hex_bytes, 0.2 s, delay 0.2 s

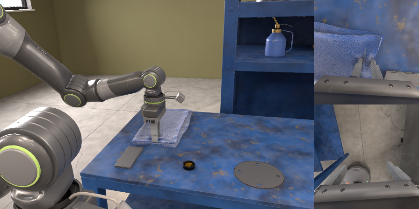R -123 339 244, 0 100 0, -29 0 -96, 110. L -21 435 858, 0 100 0, -27 0 -96, 22. Camera 453, -1 35 94, 100 4 0

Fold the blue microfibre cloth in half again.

800800800800800800000804803800808803800E98
